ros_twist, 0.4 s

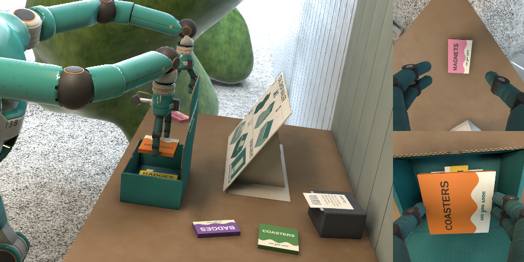R 548 9 133, 0 2 -100, 0 100 2, 92, tips 0 -56 146, 12 54 147, -12 53 147. L 529 567 108, 0 0 -100, 68 73 0, 78, tips 0 48 145, 12 -47 146, -12 -47 146. Base. Camera 752 -1354 728, -7 93 -37, 99 12 10

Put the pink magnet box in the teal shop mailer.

right_twist: {linear: {x: 0.000, y: 0.000, z: 0.000}, angular: {x: 0.00, y: 0.00, z: 0.00}}
right_gripper: {position: 0.078}
right_thumb: {thumb_x: 0.000, thumb_y: 0.000, thumb_z: 0.000}
right_index: {index_x: 0.000, index_y: 0.000, index_z: 0.000}
right_middle: {middle_x: 0.000, middle_y: 0.000, middle_z: 0.000}
left_twist: {linear: {x: 0.000, y: 0.005, z: -0.001}, angular: {x: 0.00, y: 0.01, z: -0.01}}
left_gripper: {position: 0.079}
left_thumb: {thumb_x: 0.000, thumb_y: 0.000, thumb_z: 0.000}
left_index: {index_x: 0.000, index_y: 0.000, index_z: 0.000}
left_middle: {middle_x: 0.000, middle_y: 0.000, middle_z: 0.000}
cmd_vel: {linear: {x: 0.000, y: 0.000}, angular: {z: 0.000}}
